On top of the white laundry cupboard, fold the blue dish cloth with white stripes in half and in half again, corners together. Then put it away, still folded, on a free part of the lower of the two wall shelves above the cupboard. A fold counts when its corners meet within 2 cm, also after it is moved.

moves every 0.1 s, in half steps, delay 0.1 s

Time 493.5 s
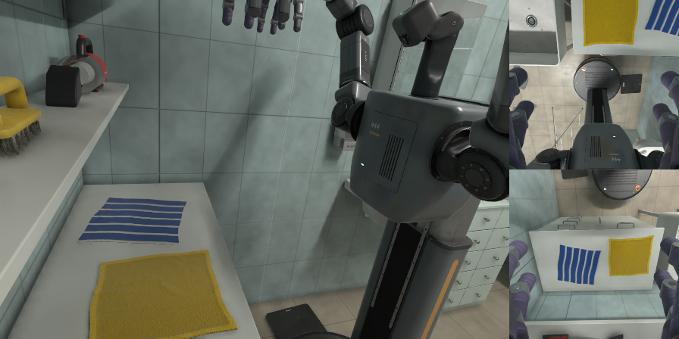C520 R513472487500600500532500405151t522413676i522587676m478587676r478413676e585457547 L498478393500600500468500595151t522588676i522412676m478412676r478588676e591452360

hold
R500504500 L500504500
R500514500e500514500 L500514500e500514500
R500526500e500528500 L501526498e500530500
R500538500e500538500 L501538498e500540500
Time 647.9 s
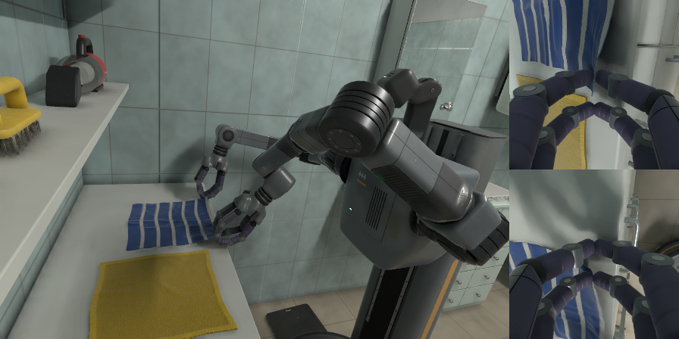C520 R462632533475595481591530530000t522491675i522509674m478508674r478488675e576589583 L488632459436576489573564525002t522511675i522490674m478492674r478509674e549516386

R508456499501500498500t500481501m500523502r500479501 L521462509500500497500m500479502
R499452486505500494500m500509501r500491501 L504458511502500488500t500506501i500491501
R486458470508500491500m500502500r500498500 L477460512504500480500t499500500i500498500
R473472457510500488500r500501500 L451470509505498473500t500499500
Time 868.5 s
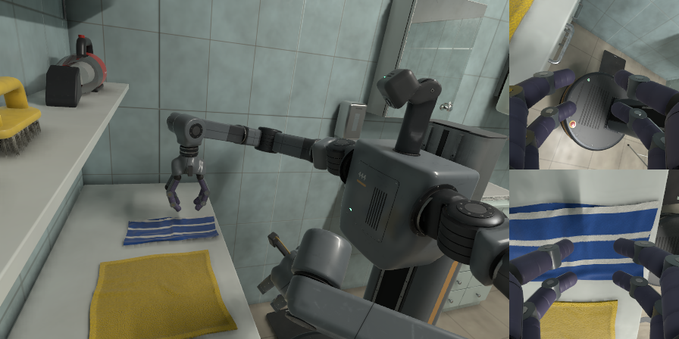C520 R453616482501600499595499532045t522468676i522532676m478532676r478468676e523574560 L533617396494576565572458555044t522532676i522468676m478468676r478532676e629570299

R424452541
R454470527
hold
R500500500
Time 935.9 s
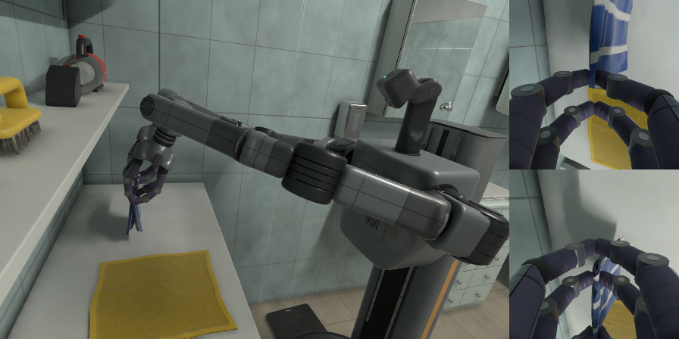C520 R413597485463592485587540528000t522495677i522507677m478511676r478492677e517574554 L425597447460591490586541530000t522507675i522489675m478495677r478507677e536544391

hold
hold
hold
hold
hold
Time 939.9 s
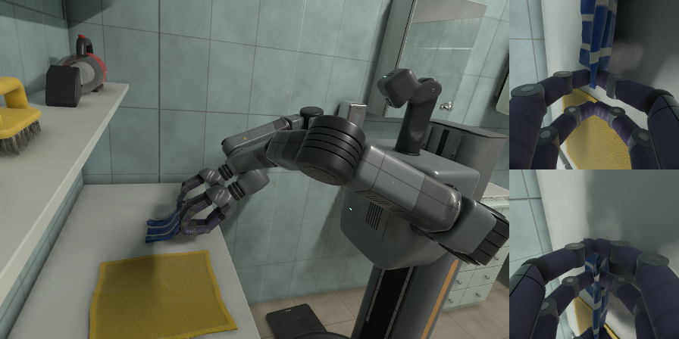C520 R449626495424559473557581516000t522495677i522507677m478511676r478491677e570551584 L461626458423560477556580522000t522507675i522489676m478495677r478507677e541531387

R544512513496500507500 L544512513496498507500e496512515
R538508511499500504500 L539508512498498506500e490526500
R522504505 L525504508e493518496
hold
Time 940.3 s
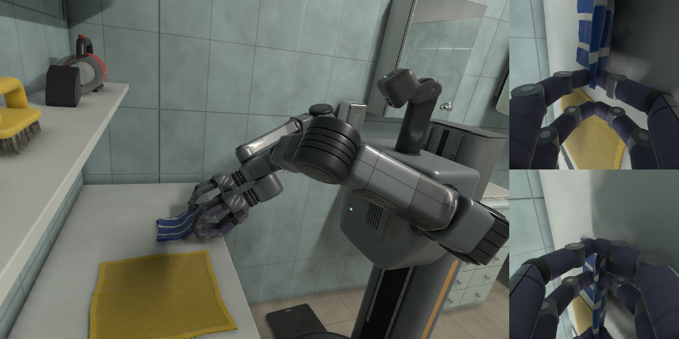C520 R459629498420553472552584514000t522495677i522507677m478511676r478491677e580548584 L471628461420554475551584520000t522507675i522489675m478495677r478507677e540533391

R500500500
hold
hold
hold
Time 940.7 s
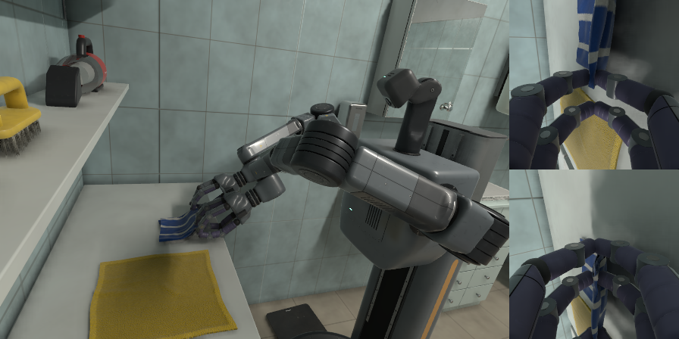C520 R459629499420554472552584515000t522495677i522507677m478511676r478491677e581547584 L472628462420554475550584520000t522507675i522489675m478495677r478507677e539534391

hold
L503500500
hold
L500498500
hold
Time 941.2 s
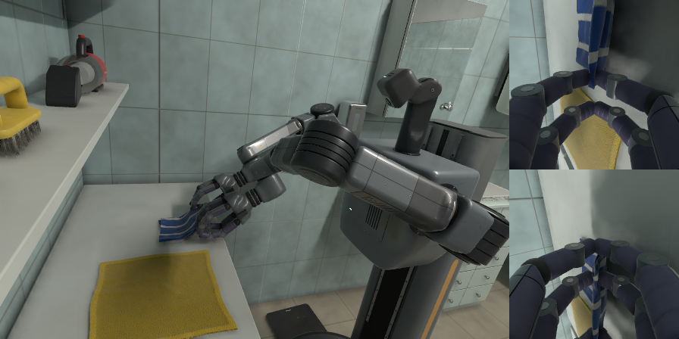C520 R459629499420554472552584515000t522495677i522507677m478511676r478491677e581547584 L472628462420554475550584520000t522507675i522489675m478495677r478507677e539534391

hold
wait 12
Lt500498499
hold
hold
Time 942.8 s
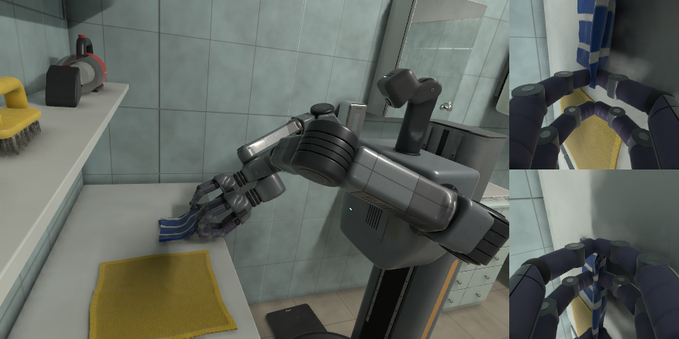C520 R459629499420554472552584515000t522495677i522507677m478511676r478491677e581547584 L472628462420554475550584520000t522508675i522489675m478495677r478507677e539534391

hold
hold
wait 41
Re506510502
Re507520504
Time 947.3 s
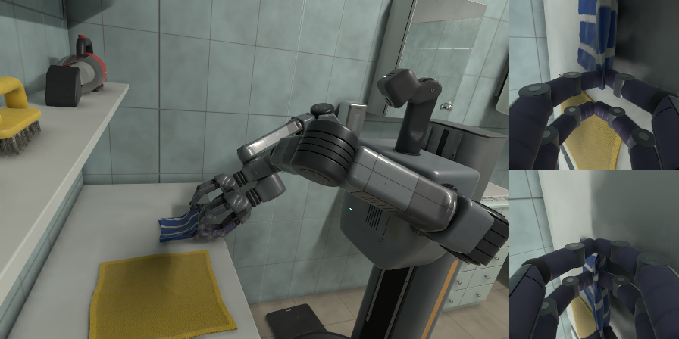C520 R459629499420554472552584515000t522495677i522507677m478511676r478491677e581547584 L472628462420554475550584520000t522517678i522501671m478495677r478507677e539534391

Re509524505
Re513526506
Re512526505
Re510524503
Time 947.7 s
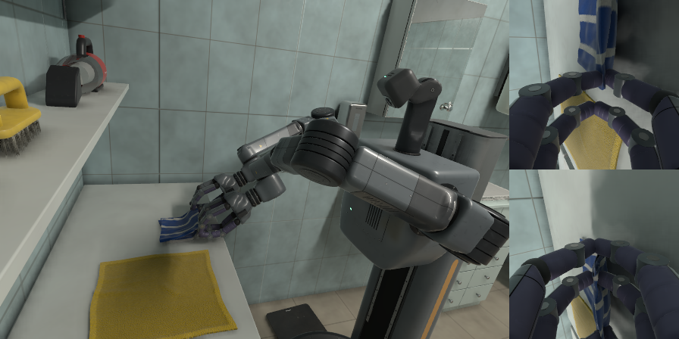C520 R459629499420554472552584515000t522495677i522507677m478511676r478491677e583552585 L472628462420554475550584520000t522517678i522501671m478495677r478507677e539534391

Re510524503
Re509526502
Re509524502
Re513526503
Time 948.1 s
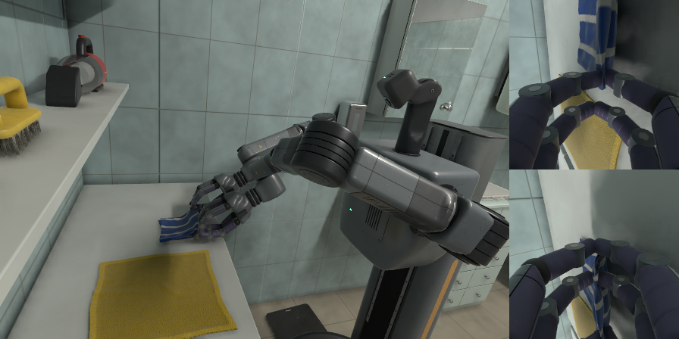C520 R459629499420554472552584515000t522495677i522507677m478511676r478491677e585558586 L472628462420554475550584520000t522517678i522501671m478495677r478507677e540534391

Re512526502
Re512526502
Re509526502
hold
